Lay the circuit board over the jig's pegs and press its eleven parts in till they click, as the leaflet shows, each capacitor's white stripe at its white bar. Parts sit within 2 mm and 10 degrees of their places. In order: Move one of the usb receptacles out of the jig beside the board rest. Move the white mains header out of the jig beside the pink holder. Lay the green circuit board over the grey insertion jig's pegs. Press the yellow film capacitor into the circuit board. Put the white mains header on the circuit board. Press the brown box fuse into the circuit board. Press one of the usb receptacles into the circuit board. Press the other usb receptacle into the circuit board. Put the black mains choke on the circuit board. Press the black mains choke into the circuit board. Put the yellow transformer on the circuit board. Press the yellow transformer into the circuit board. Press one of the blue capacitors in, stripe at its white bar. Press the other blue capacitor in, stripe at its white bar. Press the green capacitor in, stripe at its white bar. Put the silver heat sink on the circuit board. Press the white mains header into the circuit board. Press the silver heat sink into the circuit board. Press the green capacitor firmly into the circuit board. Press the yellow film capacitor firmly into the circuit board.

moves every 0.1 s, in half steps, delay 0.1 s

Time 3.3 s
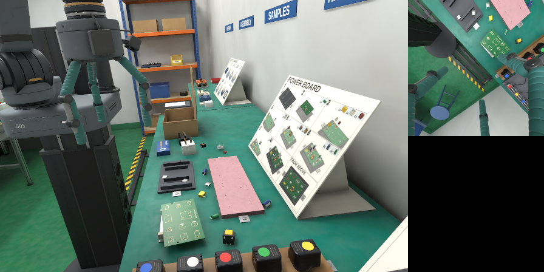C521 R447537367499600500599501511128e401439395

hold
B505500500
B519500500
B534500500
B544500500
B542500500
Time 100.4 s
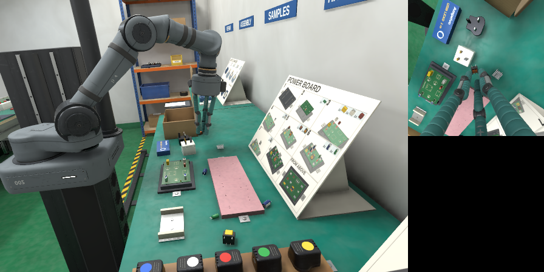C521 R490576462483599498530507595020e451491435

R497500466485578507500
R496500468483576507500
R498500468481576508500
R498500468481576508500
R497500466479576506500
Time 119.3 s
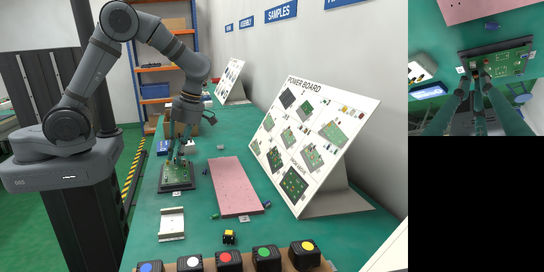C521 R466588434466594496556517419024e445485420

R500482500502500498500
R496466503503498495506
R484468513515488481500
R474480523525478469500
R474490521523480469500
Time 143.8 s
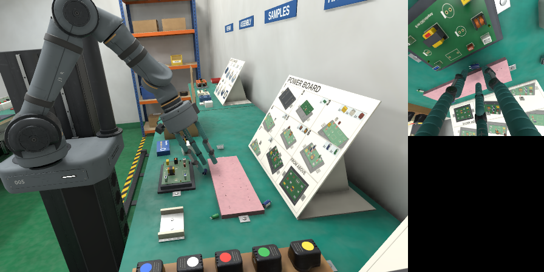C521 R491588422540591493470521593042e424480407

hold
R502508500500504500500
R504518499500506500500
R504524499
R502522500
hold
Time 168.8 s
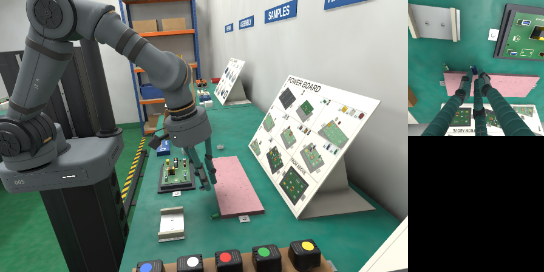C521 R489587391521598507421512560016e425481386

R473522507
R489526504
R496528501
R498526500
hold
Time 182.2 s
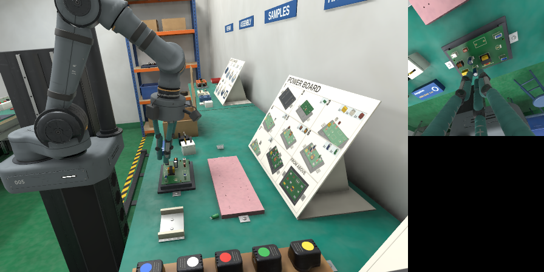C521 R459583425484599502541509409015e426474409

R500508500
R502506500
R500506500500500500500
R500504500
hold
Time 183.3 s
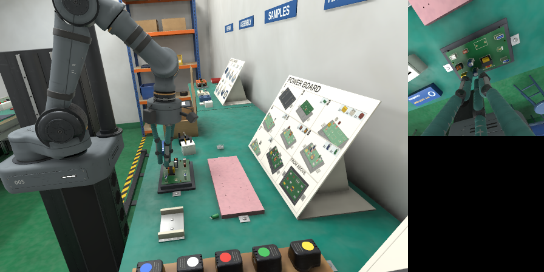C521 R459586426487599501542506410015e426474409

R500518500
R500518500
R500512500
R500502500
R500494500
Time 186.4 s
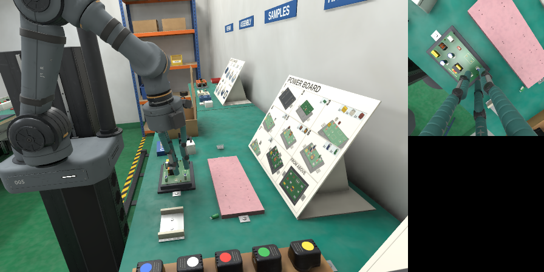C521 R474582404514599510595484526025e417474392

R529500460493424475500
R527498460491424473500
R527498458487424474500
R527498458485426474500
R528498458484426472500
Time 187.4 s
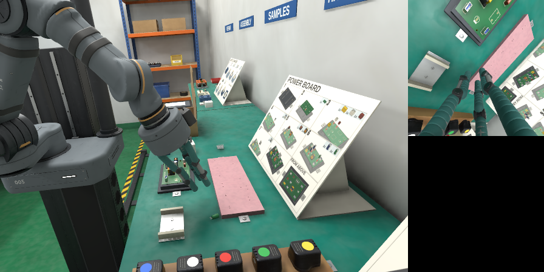C521 R489581382540590519482487598025e412480376

R527498458472432469500
R529498460471432467500
R527500462471436467500
R522510467474446470500
R515522475477460478500
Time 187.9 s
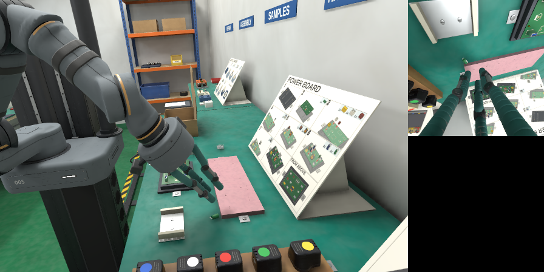C521 R496582372551582524432521570025e411488368

R509532486487478486500
R503534495
R500522500
hold
hold
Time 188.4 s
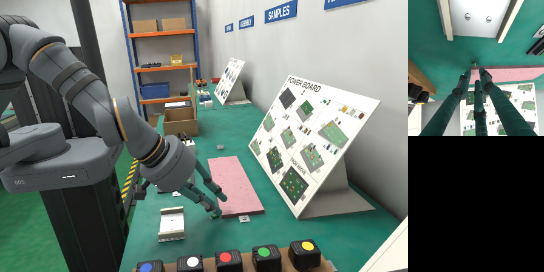C521 R497588370554581525427529562024e412493366

hold
R496510499
R493522497498502500500
R495526497
R498522500500502500500
R500514500
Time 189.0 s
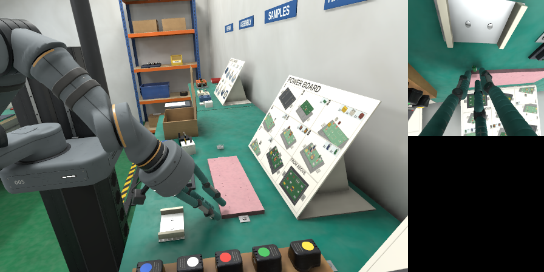C521 R496593369554581524428530562025e412496366

hold
hold
R500502500500500500490
R500502500500500500490
R500502500500500500490
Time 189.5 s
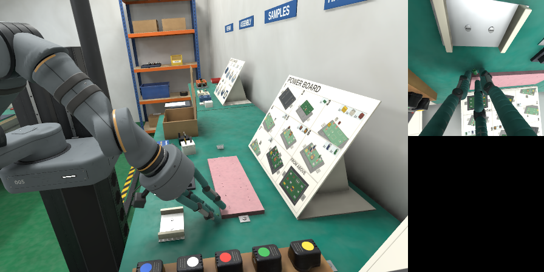C521 R496594370554581524428530563019e412496366

R502500500500500500492
hold
hold
hold
R500484500500502502500
R500470500501508504500
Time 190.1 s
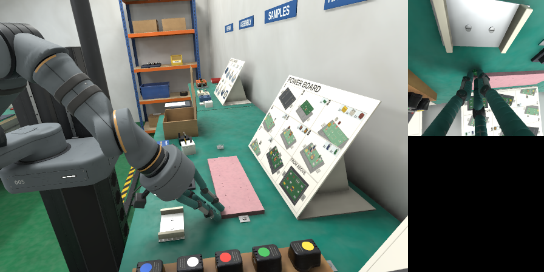C521 R496594369554581524428530563013e412496366

R504476499500526512500
R507490497500544520500
R511498496498550521500
R511502494496550519500
R509502494495548515500
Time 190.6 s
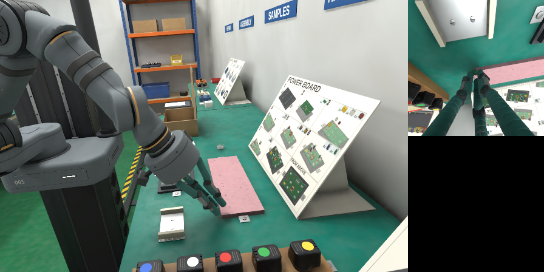C521 R497589368548588508448521582013e420484373

R509502496494546511500
R508504498492544510500e555474565
R507504497492546510500e554484569
R509500494491548506500
R509498494489550504500
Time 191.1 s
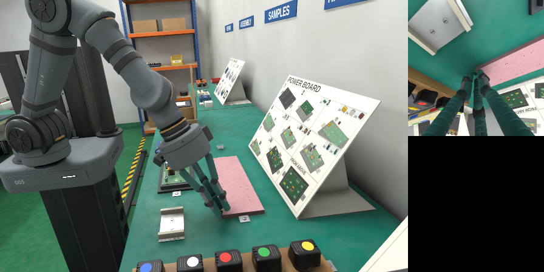C521 R499590368538591486483521596012e433479388

R511496494486554503500
R511496492484562499500
R513496491480566494500
R515496493478566490500
R515496495477564484500
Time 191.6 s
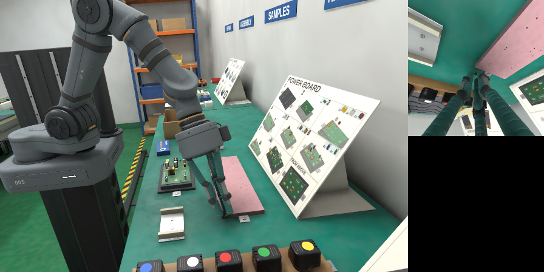C521 R502589366524588459534532588012e446482405

R513496495474562481500
R511496496473556479500
R512498498475550478500
R508504498480538481500
R504512499485524487500
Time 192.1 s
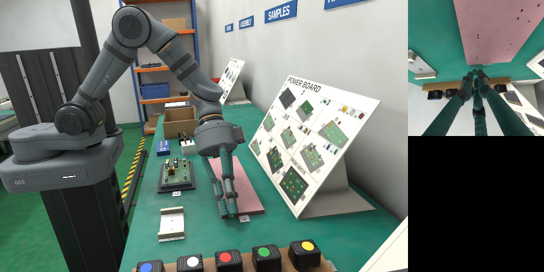C521 R505589365510574433577537552012e459491416

R502512498490512492500
R502506500
hold
hold
R500502500
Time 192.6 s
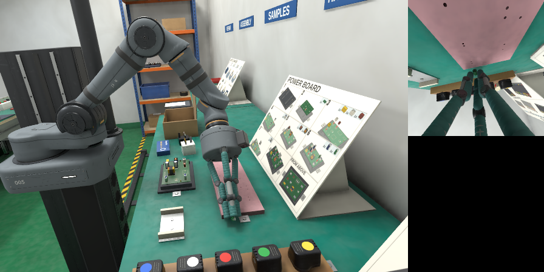C521 R506591365508569428583536543012e462494418

R498508500
R498512500502500502500
R499510504
R500504508
hold
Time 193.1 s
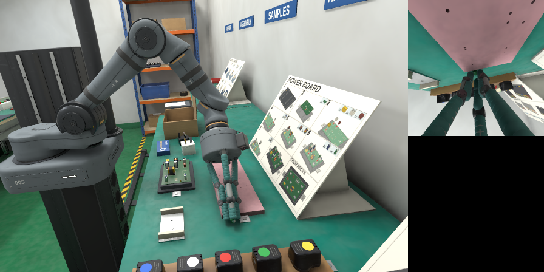C521 R505593366507570429582536544012e463495418

R498498502502500500500
R500496500515500501500
R500492498527500505500
R500490498536500505500
R499492496537500503500
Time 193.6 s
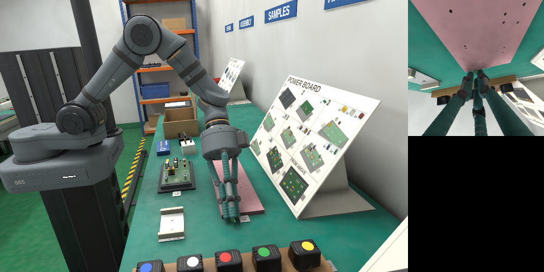C521 R505591366506579438582532548011e458491412

R500492498535500503500
R500492500529500503500
R502496500516500501500
hold
hold
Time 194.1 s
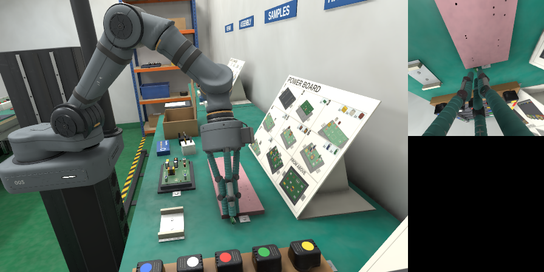C521 R505590366504591458581521554011e455488405

R500490498504498501500
R499482496513498504510
R500484492527494505500
R502494487538492507500
R503502483544490506500
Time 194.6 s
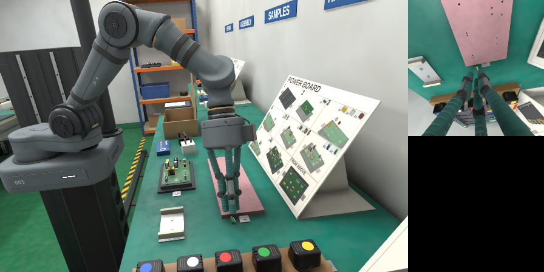C521 R505587365503596471579516559018e453488397

R504506487544490506500
R502510491533492504500
R503514495520494500500
hold
R500504500504500499500
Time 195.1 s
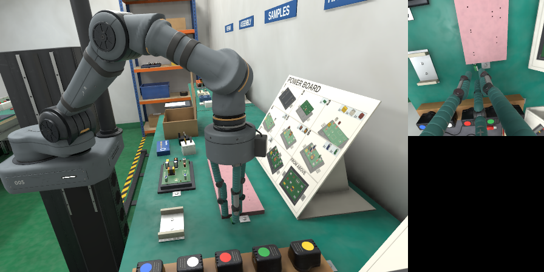C521 R506589362500600499575501567021e455494384

hold
R500502498500500500500
hold
R498510500500498500500
R498520500500496500500
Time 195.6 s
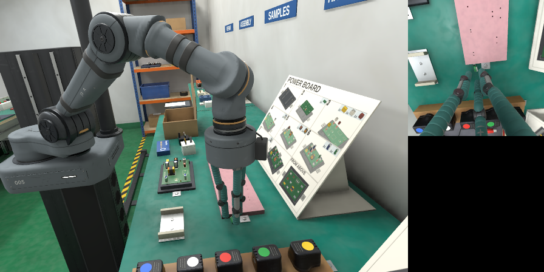C521 R506590362500600500574500567021e455494383

R500526498
R500522498
R500514498
hold
hold
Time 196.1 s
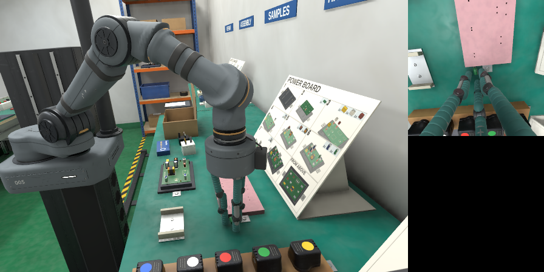C521 R506595362500600500573500568021e456496382

R500500500498500500490
hold
hold
hold
hold
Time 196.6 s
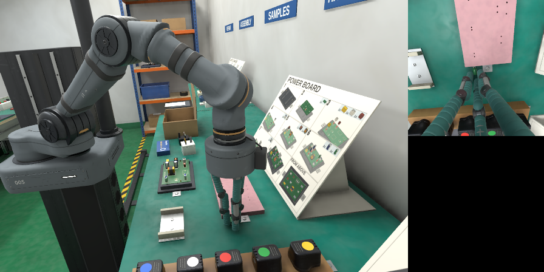C521 R506595362500600499573500568013e456496383

hold
R500482502
R499464506500506502500
R491462528500528508500
R482474552498552513500
R477486570495568517500
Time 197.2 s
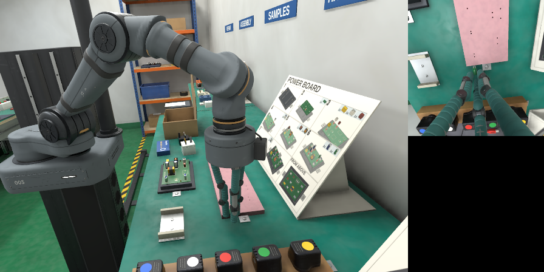C521 R504588366497600499582503557013e455493387

R474496576491574518500
R476500576487576519500
R474500576485576519500
R474500576483576520500
R474502576481576518500
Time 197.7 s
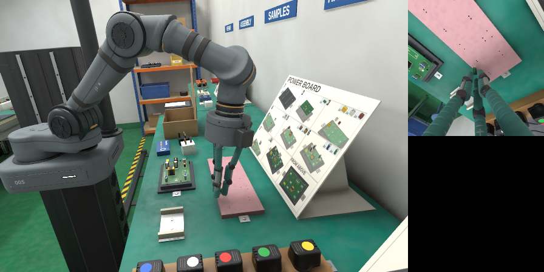C521 R498587386480598497598520491013e460494401

R474502576479574516500
R474500574477572517500
R475500570476568515500
R479504561476560515500
R486512543483542509500
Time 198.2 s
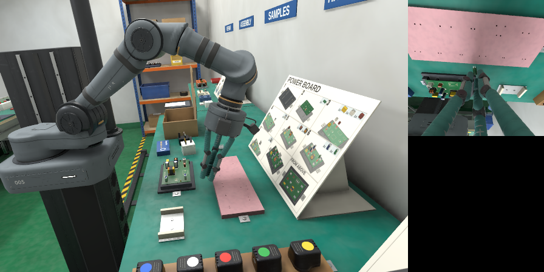C521 R491587405464593496567523430013e464497414

R492520524491522506500
R496514509496508503500
hold
R500500500
hold
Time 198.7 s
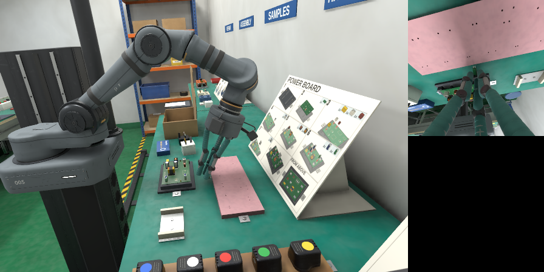C521 R490590410459591496555521419013e466499416

hold
R500504500
R500508502
R504508501500502500500
R508504500
hold
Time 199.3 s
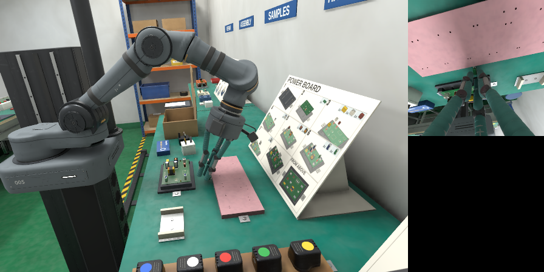C521 R490591410459591496554521418013e467500416

R504498501502498498500
R504496501500498492500
R504494501501500484500
R504492501502500481500
R504492499502500481500
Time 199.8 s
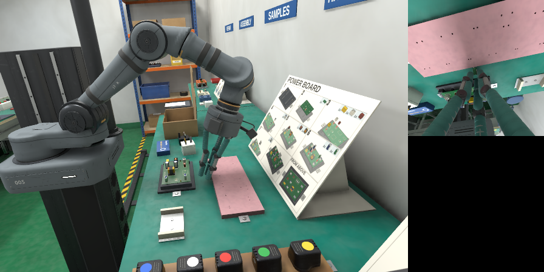C521 R491590410468595497556516419013e462494416

R506492501502500481500
R506494501502500481500
R506494501502500481500
R506496501503500483500e471476508
R506498501502502489500
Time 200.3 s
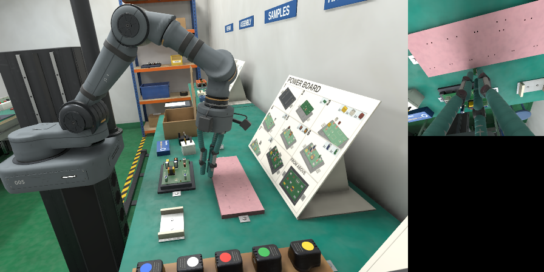C521 R493589410485599499558508419013e453486417

R502498502
hold
hold
R498484500
R492468500500502500495
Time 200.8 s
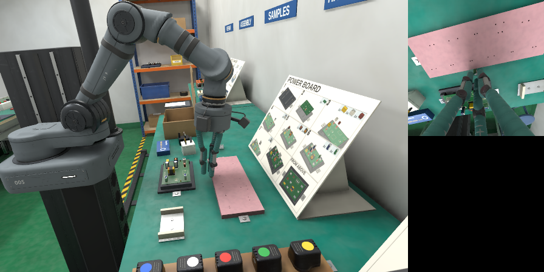C521 R493587411486599499558508419013e452485417

R473458497501508504500
R450458493502514510500
R425472490501522516500
R406490488500528520500
R413504490499526518500
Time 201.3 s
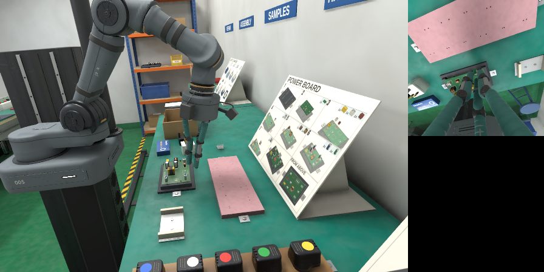C521 R478579409478597503543513411012e443479415

R433510493499520516500
R462520495500512510500
R484526499499506506500
R496518501
R500506500
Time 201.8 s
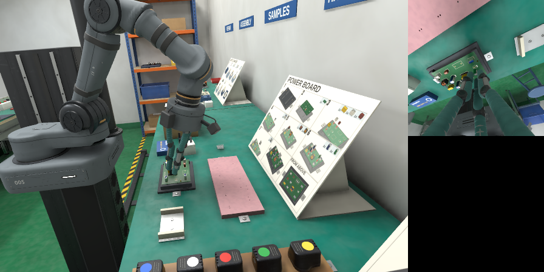C521 R468583408470595505533515407012e443479414

hold
hold
R500504500500496502500
R498508500501492504500
R500508500
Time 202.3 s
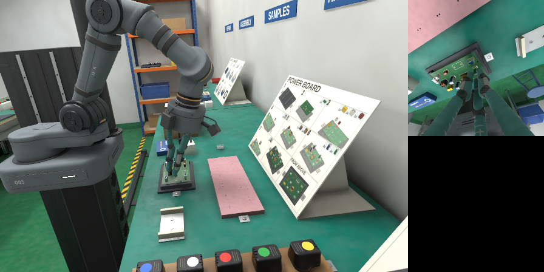C521 R468584408469595505535516408012e444480414

R500506500
R500506500
R500508500
hold
hold
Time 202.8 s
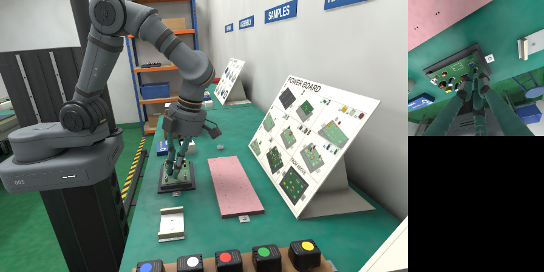C521 R468586408468595504536516408012e445480414

hold
R500500500501500504500
R500500500501500506500
R502504500
R502508500
R500510500
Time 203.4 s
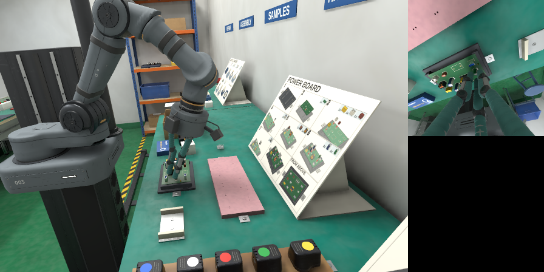C521 R468586408466594505535518408012e447482413

R500514500
R500514500
hold
R500504498
R500496500
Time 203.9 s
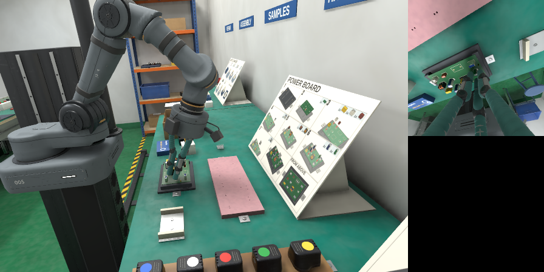C521 R468587408466594505535518408012e447482413

R500494500
R500492500
hold
hold
hold
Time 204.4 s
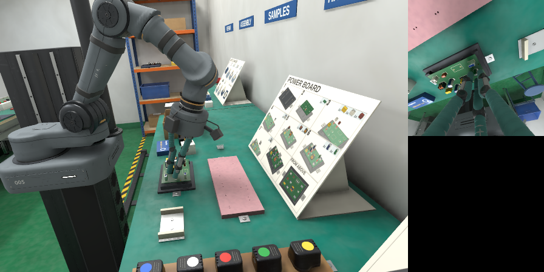C521 R468586408466594505535517408012e446481413

R500502498
R498506498500500502510
R498504498500500502507
R500502500
hold
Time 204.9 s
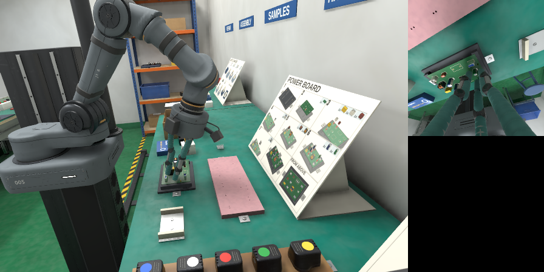C521 R468587408465594505535518408019e447482413

R500498502
R502482502
R505466507502494498523
R518468531509472492500
R536480560514450487500
